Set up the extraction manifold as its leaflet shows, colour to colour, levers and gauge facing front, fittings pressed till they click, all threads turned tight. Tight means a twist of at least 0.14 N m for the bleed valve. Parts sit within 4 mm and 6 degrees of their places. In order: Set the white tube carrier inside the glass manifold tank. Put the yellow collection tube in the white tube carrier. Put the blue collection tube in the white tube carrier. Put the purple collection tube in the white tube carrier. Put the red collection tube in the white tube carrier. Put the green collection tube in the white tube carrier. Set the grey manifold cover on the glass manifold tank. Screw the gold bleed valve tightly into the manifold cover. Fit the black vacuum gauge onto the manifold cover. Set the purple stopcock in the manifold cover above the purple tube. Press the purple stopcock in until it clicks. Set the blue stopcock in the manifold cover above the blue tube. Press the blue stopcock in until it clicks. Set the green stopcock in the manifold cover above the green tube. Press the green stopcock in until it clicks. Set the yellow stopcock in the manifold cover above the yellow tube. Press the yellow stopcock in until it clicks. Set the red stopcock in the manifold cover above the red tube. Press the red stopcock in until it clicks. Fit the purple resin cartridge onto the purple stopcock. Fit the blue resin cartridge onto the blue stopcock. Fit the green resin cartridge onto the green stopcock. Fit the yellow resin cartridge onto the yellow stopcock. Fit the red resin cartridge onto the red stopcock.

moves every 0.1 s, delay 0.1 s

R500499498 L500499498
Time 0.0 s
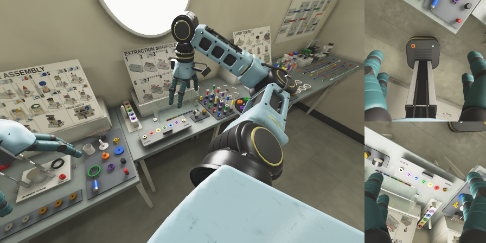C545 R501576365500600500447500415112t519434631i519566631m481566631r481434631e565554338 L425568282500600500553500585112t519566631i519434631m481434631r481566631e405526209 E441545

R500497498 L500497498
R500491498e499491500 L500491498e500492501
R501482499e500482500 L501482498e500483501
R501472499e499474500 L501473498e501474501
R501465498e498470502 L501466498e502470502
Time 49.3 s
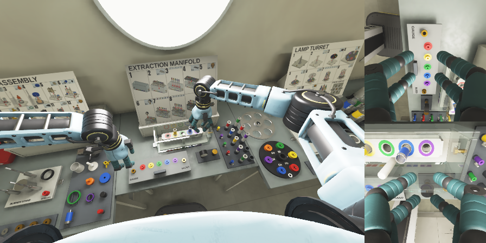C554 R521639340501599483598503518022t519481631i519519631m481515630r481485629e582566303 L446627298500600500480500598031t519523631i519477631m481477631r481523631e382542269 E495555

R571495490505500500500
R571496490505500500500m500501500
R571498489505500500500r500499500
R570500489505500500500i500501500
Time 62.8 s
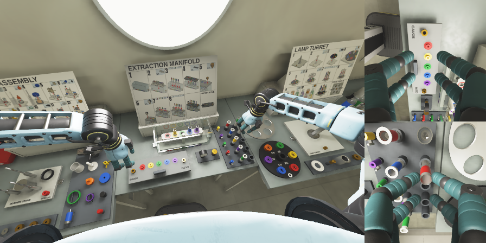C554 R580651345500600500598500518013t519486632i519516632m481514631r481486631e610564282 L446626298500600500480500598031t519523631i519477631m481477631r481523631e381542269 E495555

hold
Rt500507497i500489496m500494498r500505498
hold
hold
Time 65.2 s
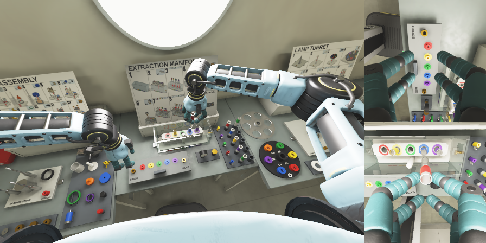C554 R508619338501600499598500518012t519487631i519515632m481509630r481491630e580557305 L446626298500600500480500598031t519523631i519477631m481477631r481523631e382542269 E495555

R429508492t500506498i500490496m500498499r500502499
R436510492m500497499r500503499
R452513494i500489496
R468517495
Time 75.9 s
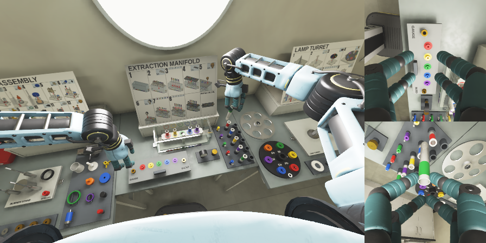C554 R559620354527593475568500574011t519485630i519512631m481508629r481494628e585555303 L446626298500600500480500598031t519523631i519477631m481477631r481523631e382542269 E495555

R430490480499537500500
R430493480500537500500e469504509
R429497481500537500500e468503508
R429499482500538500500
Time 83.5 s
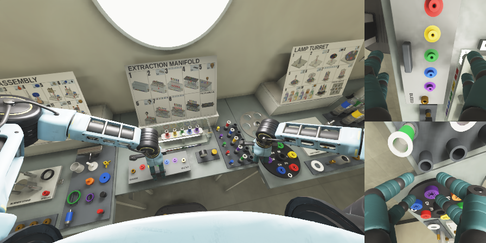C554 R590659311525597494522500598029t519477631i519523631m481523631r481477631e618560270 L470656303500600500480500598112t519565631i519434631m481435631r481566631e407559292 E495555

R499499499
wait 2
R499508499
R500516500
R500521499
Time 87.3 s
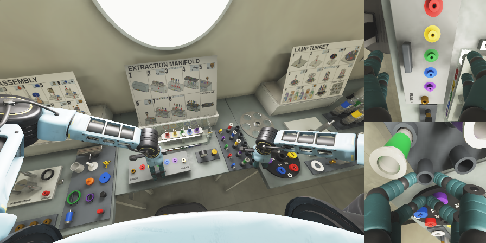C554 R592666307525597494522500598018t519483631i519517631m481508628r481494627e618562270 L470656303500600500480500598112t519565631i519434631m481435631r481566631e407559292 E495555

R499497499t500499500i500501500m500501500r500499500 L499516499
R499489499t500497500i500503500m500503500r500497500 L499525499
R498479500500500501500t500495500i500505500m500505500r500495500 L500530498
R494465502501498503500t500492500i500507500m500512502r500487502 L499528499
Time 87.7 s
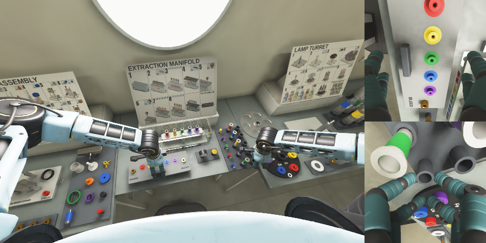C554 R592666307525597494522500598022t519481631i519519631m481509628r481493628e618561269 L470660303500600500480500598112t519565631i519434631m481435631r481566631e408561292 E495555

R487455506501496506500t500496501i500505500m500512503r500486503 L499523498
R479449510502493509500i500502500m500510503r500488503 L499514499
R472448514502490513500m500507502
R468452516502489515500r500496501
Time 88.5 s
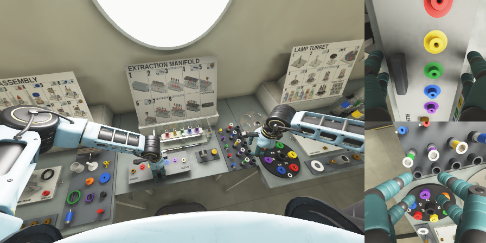C554 R579641315506600500507500600033t519475632i519525631m481524631r481476631e622554262 L470669303500600500480500598112t519565631i519434631m481435631r481566631e411567292 E495555

R492505503
hold
hold
hold
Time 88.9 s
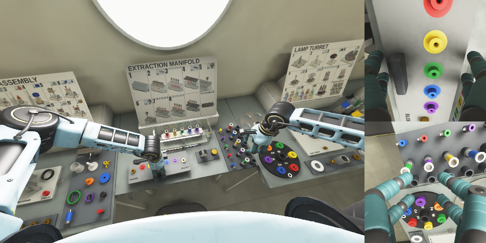C554 R576641316500600500502500600033t519475632i519525631m481524631r481475631e621554263 L470669303500600500480500598112t519565631i519434631m481435631r481566631e411567292 E495555

R499500499
hold
R499500499
Lt500494501i500506500m500505500r500495500
Lt500491502i500509502m500508502r500491502
Lt500481504i500528505m500528505r500472505
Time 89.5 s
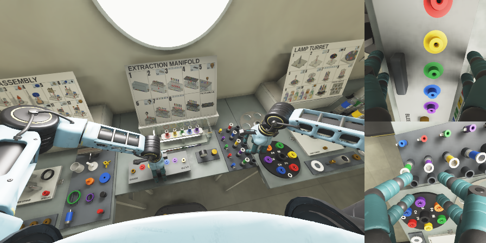C554 R576641317500600500502500600033t519475632i519525631m481524631r481475631e621555263 L470669303500600500480500598112t519564631i519435631m481436631r481565631e411567292 E495555

Lt500497499i500503499m500503499r500497499
Lt500492501i500513502m500513502r500488502
Lt500473502i500542501m500541501r500459501
Lt500456498i500567490m500566490r500434490
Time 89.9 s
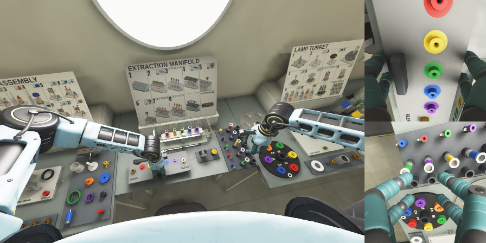C554 R576641317500600500502500600033t519475632i519525631m481524631r481475631e621555263 L470669303500600500480500598101t519558631i519441632m481441632r481559632e411567292 E495555

Lt500453497i500570486m500570486r500430486
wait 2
L499493498i500570485
L499485499
L500471499e493480502
L500460499
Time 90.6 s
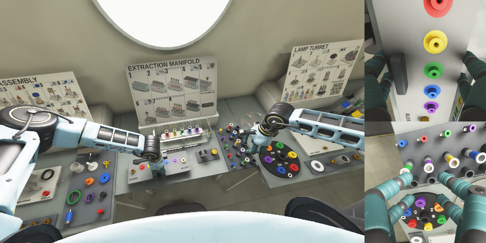C554 R576641316500600500502500600033t519475632i519525631m481524631r481475631e621555263 L470668302500600500480500598097t519556632i519443632m481443632r481557633e410566292 E495555

L500446499
L500439499
L501440501
L503445505
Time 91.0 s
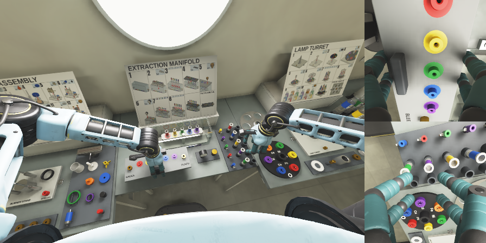C554 R576641316500600500502500600033t519475632i519525631m481524631r481475631e621555263 L471653302500600500479500598097t519556632i519443632m481443632r481557633e406557292 E495555

L511453516e504476504
L520459527e516479509
L529467539
L534475546500501500500
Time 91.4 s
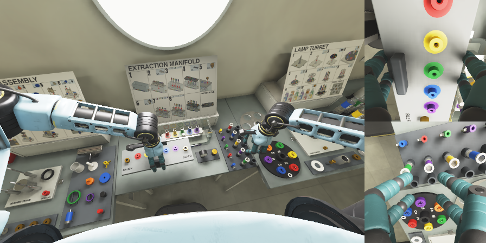C554 R576641317500600500502500600033t519475632i519525631m481524631r481475631e621555263 L473638307500600500480500598097t519556632i519443632m481443632r481557633e406549293 E495555

L537482551
L539488552
L539493553
L538498552501501499500
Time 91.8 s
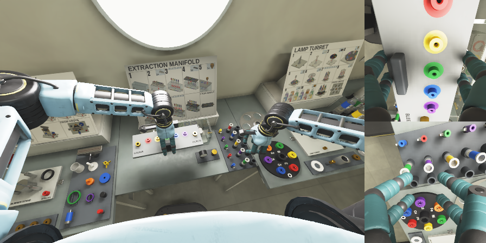C554 R576642316500600500502500600033t519475632i519525631m481524631r481475631e621555263 L484632322499600499480501598097t519556632i519443632m481443632r481557633e418548297 E495555

L534502546
L528505538
L519508526
L511509515
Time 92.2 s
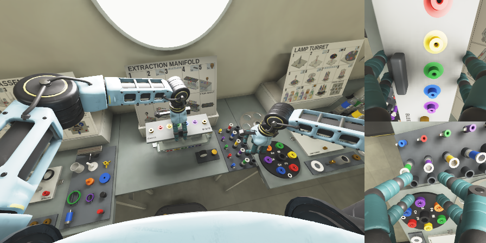C554 R576642316500600500502500600033t519475632i519525631m481524631r481475631e621555263 L496632337500600499481501598097t519556632i519443632m481443632r481557633e433553300 E495555

L504507507
hold
hold
L499499499
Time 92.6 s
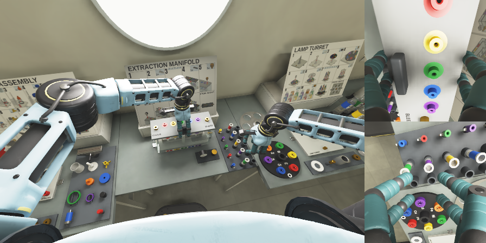C554 R575642316500600500502500600033t519475632i519525631m481524631r481475631e621555263 L499635341500600499481501598097t519556632i519443632m481443632r481557633e438555300 E495555

hold
hold
L499503498
L500507498
L500512498500501500500
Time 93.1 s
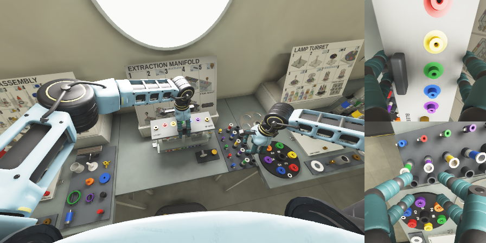C554 R576642316500600500502500600033t519475632i519525631m481524631r481475631e621555263 L499635341500600500481500598097t519556632i519443632m481443632r481557633e438556300 E495555

L500513498
L499514498
L499514499
L499513499
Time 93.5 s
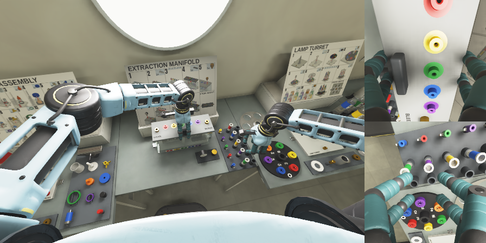C554 R576642316500600500502500600033t519475632i519525631m481524631r481475631e621555263 L499640341500600500482500598097t519556632i519443632m481443632r481557633e440558300 E495555

L499511498
hold
L499502498
hold
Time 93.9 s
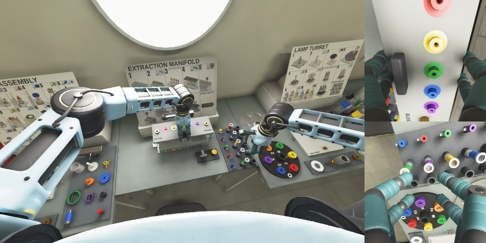C554 R576642316500600500502500600033t519475632i519525631m481524631r481475631e621555263 L499644341500600500482500598097t519556632i519443632m481443632r481557633e441560299 E495555

L499499499
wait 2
R490502500500496500500 Lt500464500i500554495m500554495r500447495
R479506502500491500500e492503520 L499497499t500488502i500519503m500519503r500482503
R462512506500484500500e484507535 L499489498t500501500i500499500m500499500r500501500
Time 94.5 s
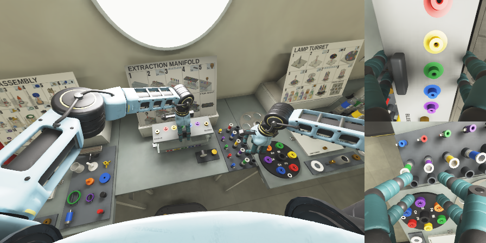C554 R575642316500600500502500600033t519475632i519525631m481524631r481475631e621555264 L499644341500600500482500598097t519556632i519443632m481443632r481557633e441561299 E495555

R449517509501478500500e476510546 L498480498t500503500i500497500m500497500r500503500
R439522510501474500500 L497474498t500505500i500496500m500496500r500503500
R436526510501473500500 L494472496t500507500i500495500m500495500r500505500
R441527508500476500500 L485475489r500505499
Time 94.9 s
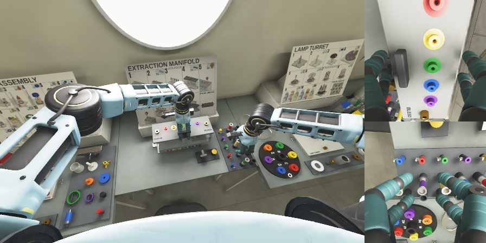C554 R562646319500600500482500598033t519475632i519525631m481524631r481475631e615557276 L499639341500600500482500598105t519560632i519439632m481439632r481560633e439558300 E495555

R452527506500480500500 L474478481i500497499m500497499r500504499
R468523503500487500500 L461481472
R482519501 L450482465r500502499
R492512499501497501500e491507506 L444483461e438478484
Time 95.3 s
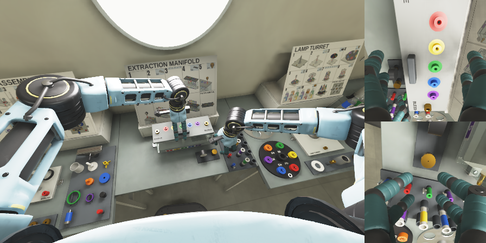C554 R546655322500600499459501591033t519475632i519525631m481524631r481475631e604563288 L493632337500600501482499598112t519566631i519435631m481435632r481565632e430552300 E495555

L441484459e437478478
L441486458
R500500499 L441487458
L440487458499500500500
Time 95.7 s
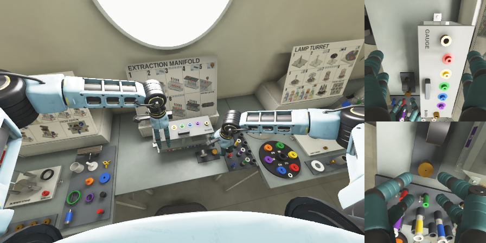C554 R544658322500600500457500590033t519475632i519525631m481524631r481475631e603564290 L475627326500600501482499598112t519566631i519434631m481434631r481566631e410545294 E495555

L440488458
L440489457
L440489457
L439490458e452499437
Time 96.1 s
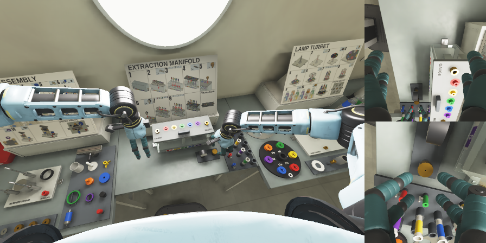C554 R545657322499600500457500590033t519475632i519525631m481524631r481475631e603564290 L457623313501600501482499598112t519566631i519434631m481434631r481566631e391542281 E495555

L440491458
L442493458
L445496460
L454499466
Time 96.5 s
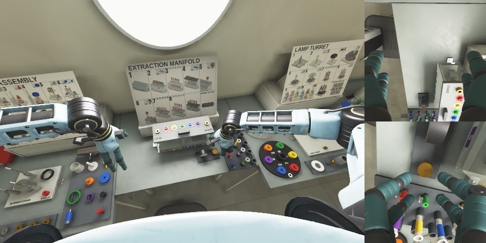C554 R545658322500600500457500590033t519475632i519525631m481524631r481475631e603564290 L438620301501600501482499598112t519566631i519434631m481434631r481566631e376543260 E495555

L464503473
L478507483
L489510491
L495508496
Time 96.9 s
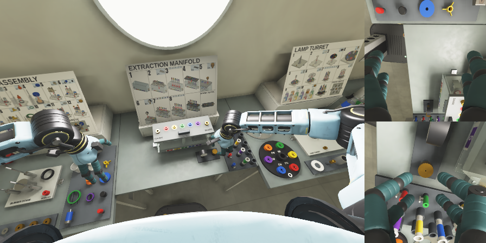C554 R545658323500600500457500590033t519475632i519525631m481524631r481475631e603564290 L426621293501600501482499598112t519566631i519434631m481434631r481566631e371548241 E495555

hold
hold
hold
hold
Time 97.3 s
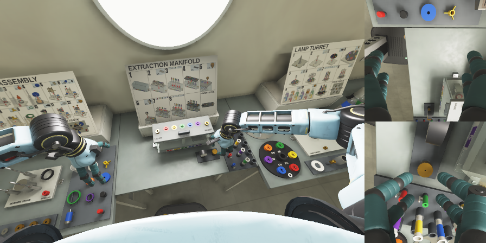C554 R545658322500600500457500590033t519475632i519525631m481524631r481475631e603564290 L424623292501600500482500598112t519566631i519434631m481434631r481566631e371549240 E495555

hold
hold
R501500500 L502500500
hold
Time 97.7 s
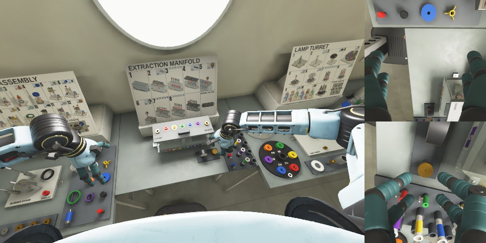C554 R545658322500600500457500590033t519475632i519525631m481524631r481475631e603564290 L424623292501600500482500598112t519566631i519434631m481434631r481566631e371549240 E495555

R501500499
hold
hold
R501505499
R501512499
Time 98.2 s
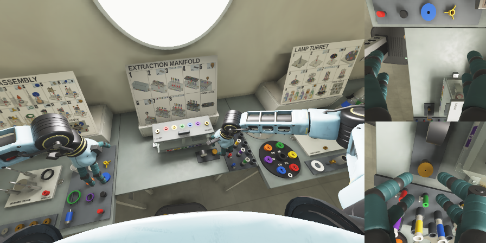C554 R545658323500600500457500590033t519475632i519525631m481524631r481475631e603564290 L425623292500600500482500598112t519566631i519434631m481434631r481566631e371549240 E495555

R501519499
R501522499
R501521499
R500516499
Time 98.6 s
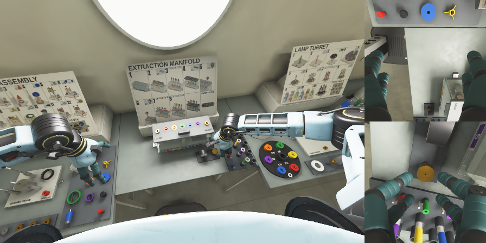C554 R545664322500600500457500590033t519475632i519525631m481524631r481475631e601566291 L425623292500600500482500598112t519566631i519434631m481434631r481566631e371549240 E495555

R500510499
hold
hold
hold
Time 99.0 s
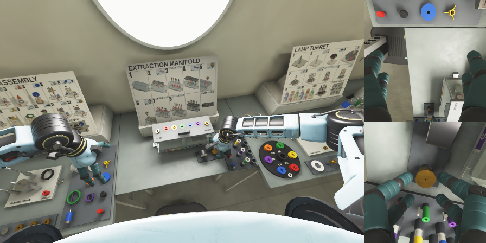C554 R545667323500600500457500590033t519475632i519525631m481524631r481475631e600568291 L425623292501600500482500598112t519566631i519434631m481434631r481566631e371549240 E495555

hold
Rt500511500i500489500m500494500r500511500
hold
Rt500506500i500494500m500494500r500505500
Rt500501499i500500499m500494500r500505500
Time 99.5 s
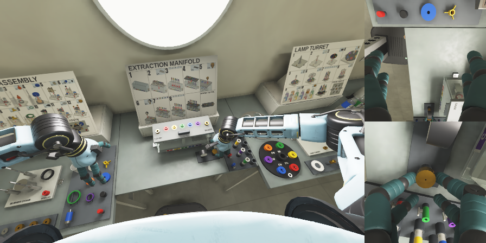C554 R545667323500600500457500590021t519482632i519520632m481520631r481483631e600568291 L425623292501600500482500598112t519566631i519434631m481434631r481566631e371549240 E495555

Rt500504498i500495498m500498499r500502499
Rt500511496i500486495m500490496r500511496
Rt500516494i500477491m500483492r500518492
Rt500518492i500472487m500479489r500521489
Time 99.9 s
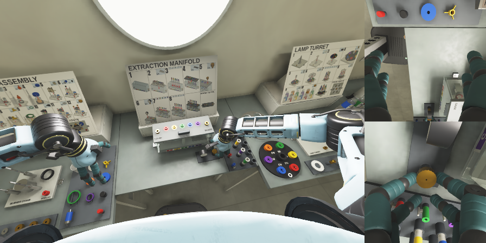C554 R545667323500600500457500590020t519484631i519520632m481513629r481490629e600568291 L425623292501600500482500598112t519566631i519434631m481434631r481566631e371549240 E495555

Rt500517493i500472487m500485492r500515492
Rm500488494
Ri500472488
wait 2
R500492499
R500482499
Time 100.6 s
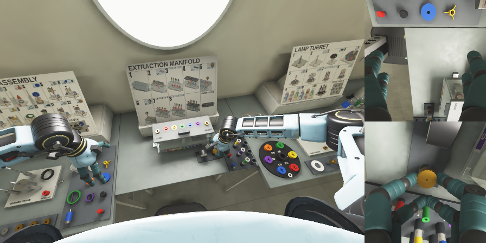C554 R545667323500600500457500590018t519485631i519519632m481507627r481496627e600568291 L425623292501600500482500598112t519566631i519434631m481434631r481566631e371549240 E495555

R500467499
R501455499
R500446500
R499442503500501499500
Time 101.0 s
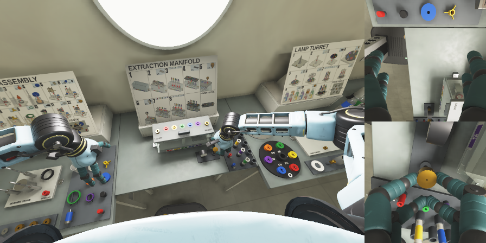C554 R545659322499600500457499590018t519485631i519519632m481507627r481496627e603565290 L425623292501600500482500598112t519566631i519434631m481434631r481566631e371549240 E495555

R495442511499503499500
R491445521499506500500
R486451532499510500500
R483457540500512500500e479485521
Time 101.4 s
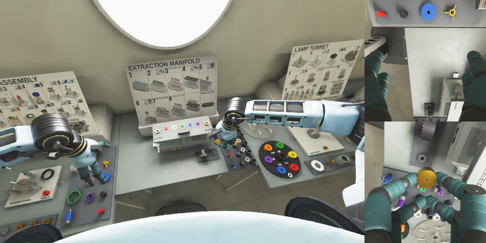C554 R544641326500600500459500591018t519485631i519519632m481507627r481496627e605558289 L425623292500600500482500598112t519566631i519434631m481434631r481566631e371549241 E495555

R480465545500514500500
R479472547500514500500
R481483541500513500500
R485493532501510500500
